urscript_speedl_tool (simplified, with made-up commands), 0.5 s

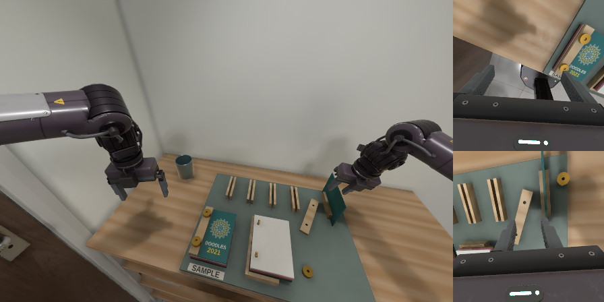R 413 477 401, -8 97 25, 96 14 -25, 40. L -244 395 314, 0 100 0, 99 0 11, 110. Base. Camera 659, 0 60 80, 100 0 0

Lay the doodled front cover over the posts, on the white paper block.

right: speedl(in_tool([0.059, 0.042, -0.012, -0.19, -0.12, -0.08]), a=5)
right: rq_move(162)
left: speedl(in_tool([-0.001, 0.000, 0.000, 0.00, 0.00, 0.00]), a=5)
left: rq_move(0)
set_base([0.000, 0.000, 0.000])
